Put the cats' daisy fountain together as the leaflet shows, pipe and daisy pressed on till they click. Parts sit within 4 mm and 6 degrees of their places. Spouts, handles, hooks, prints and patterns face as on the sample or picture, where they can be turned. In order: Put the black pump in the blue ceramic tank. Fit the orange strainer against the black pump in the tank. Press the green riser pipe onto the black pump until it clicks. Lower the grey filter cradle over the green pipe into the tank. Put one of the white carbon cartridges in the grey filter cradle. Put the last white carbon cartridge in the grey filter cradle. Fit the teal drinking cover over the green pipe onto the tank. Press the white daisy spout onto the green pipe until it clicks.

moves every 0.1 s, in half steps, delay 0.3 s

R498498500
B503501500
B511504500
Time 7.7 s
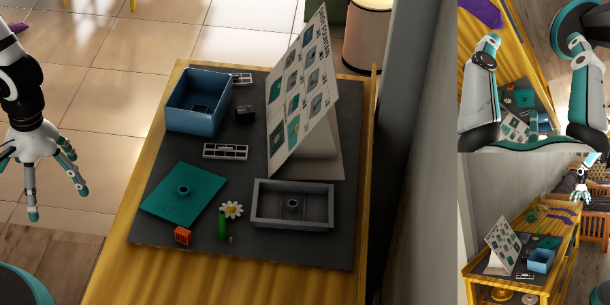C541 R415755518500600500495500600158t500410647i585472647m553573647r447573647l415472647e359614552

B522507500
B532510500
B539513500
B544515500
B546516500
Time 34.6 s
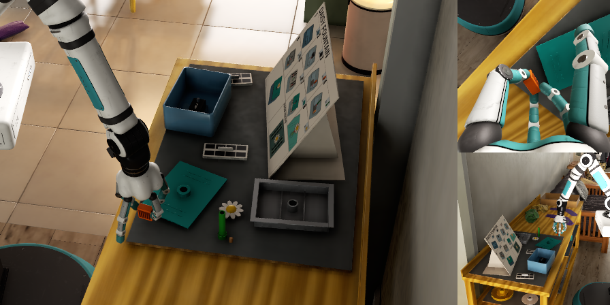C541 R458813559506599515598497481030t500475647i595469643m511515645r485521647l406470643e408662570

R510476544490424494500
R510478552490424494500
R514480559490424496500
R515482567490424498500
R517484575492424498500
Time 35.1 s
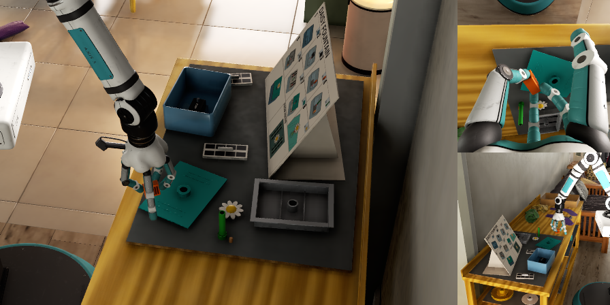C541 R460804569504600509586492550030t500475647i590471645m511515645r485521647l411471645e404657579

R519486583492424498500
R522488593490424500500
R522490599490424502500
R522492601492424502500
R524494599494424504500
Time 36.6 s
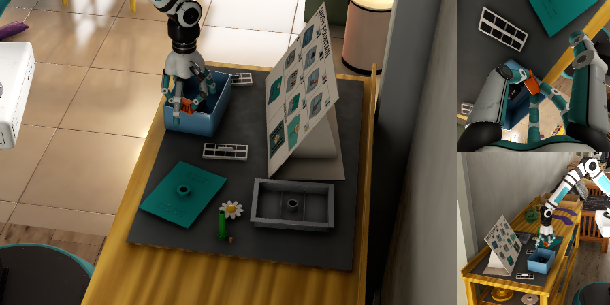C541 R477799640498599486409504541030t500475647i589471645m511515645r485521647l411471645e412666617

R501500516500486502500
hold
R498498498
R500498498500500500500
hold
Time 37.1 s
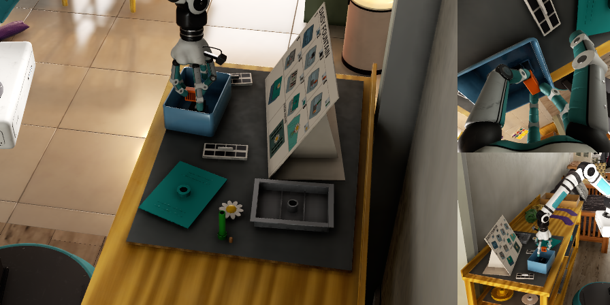C541 R480801653497598482400498503030t500475647i589471645m511515645r485521647l411471645e415672625

R498500498
R498514500496502498500
R500532504488506496500
R500550508484508497500
R500562508482510495500
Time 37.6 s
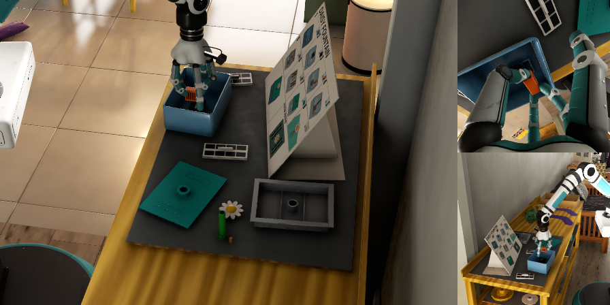C541 R480801653497598482400498503030t500475647i589471645m511515645r485521647l411471645e415672625

R500556504488506496500
R500540500494502498500
R498520498
R496510500
R494506504
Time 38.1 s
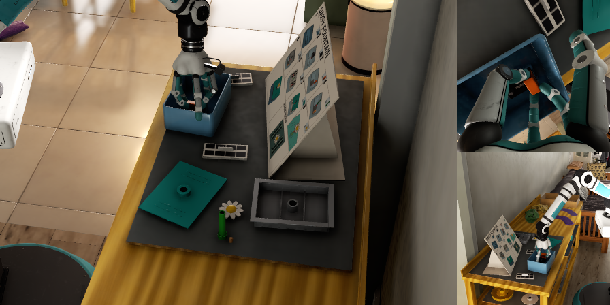C541 R480815654499595470400501509030t500475647i589471645m511515645r485521647l411471645e421683633

R494502508
R494502504502500500500
R498504500504500500500r503490496
R500510496510500502500
R502514492518500503500
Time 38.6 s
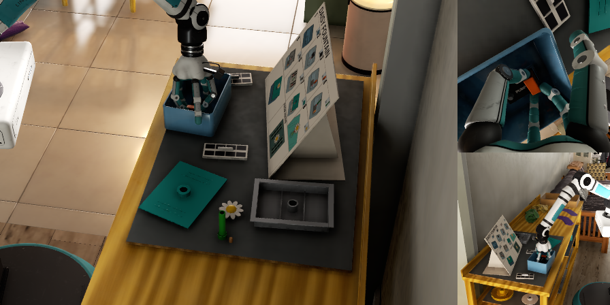C541 R480818655499595469400502510030t500475647i589471645m511515645r486521647l411471645e421686634

R500516490518500503500
R500516488514500501500
R500516492m498498499r503492498
hold
hold
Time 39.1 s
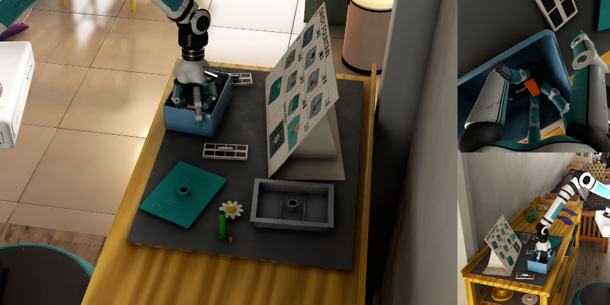C541 R480819655497598479401499510029t500476646i589471645m512515645r487521646l411471645e422684631

hold
R496488496
R496472496500500502500
R498452496m498500500r504491497
R498438494
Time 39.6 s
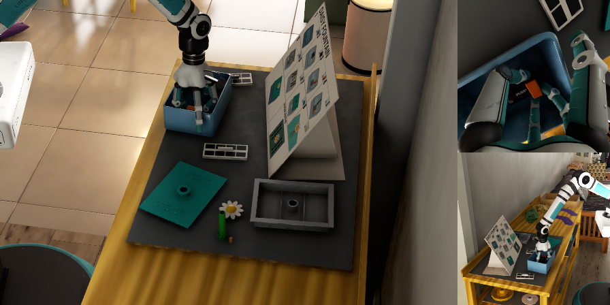C541 R480821654497598482400499510029t500476646i589471645m512514645r488522646l411471645e423684630

R498442494
R498458496
R498478498m499500499r505490495
R498492498
hold
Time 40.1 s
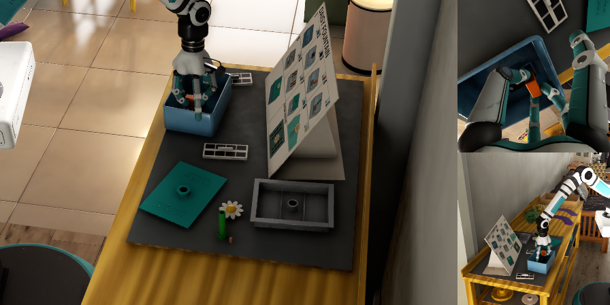C541 R480809654497598482401498510029t500476646i589471645m511515645r486522648l411471645e419677627

hold
hold
hold
R500498498
hold
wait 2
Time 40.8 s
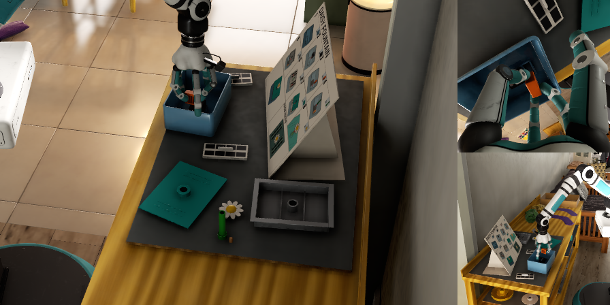C541 R480806653496598482401498510029t500476646i589471645m511515645r487522647l411471645e418675627

R498510496500496500500m500501500
R498526496498492498500
R500542496496488498500
R500550498496486498500
R500544498496488498500
R498530496496492500500
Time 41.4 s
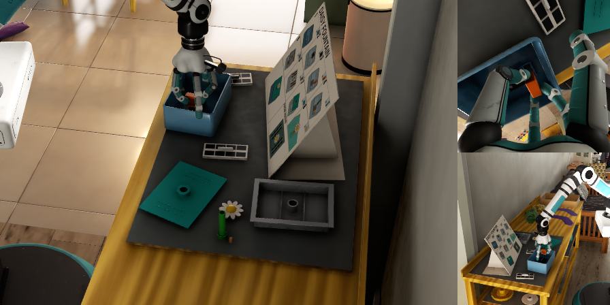C541 R480809653497598481400499507030t500476646i589471645m512516645r487522647l411471645e418677627

R496518498
R496510500m501499500r505490495
R494504500
R494500502
R496500502502498500500
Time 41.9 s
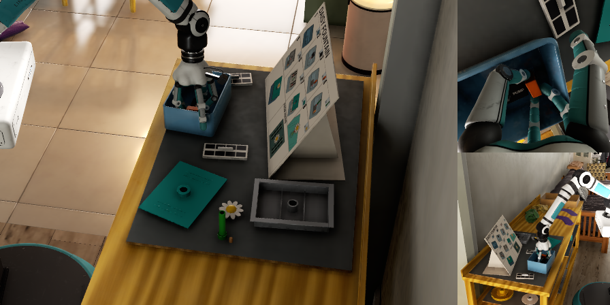C541 R480820653499597477400499498030t500476646i589471645m511516645r487522647l411471645e422683631

R498502500504498500500
R500508496504500504500m497498499r504491496
R502510494506500508500
R502508494m499499499
hold
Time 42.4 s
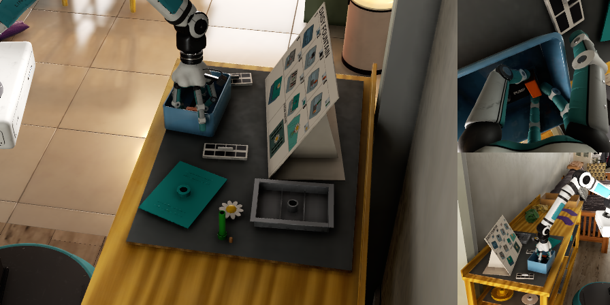C541 R480821654499598478400499497030t500476646i589471645m513515645r488521647l411471645e422684631

hold
R498500496t500505498i501499499m501500500r503491496l499500500
R498496498i503499499m502501501r503491497l498499499
R498496500t500504499i505498498r502492497l496499498
Ri505498497l495498497
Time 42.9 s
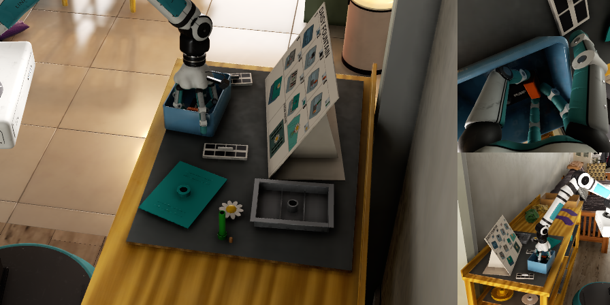C541 R480822654496598481400495498029t500476646i589471645m511515645r488522646l411471645e424685630

R500498500i505498497r502493498l495498497
R500502500498500500500i504499497l495498497
R498502498i504499498m499500500l496499498
R498502496496498500500t500504499i503499498l496499498
R498500494496498500500i503499498m500501500
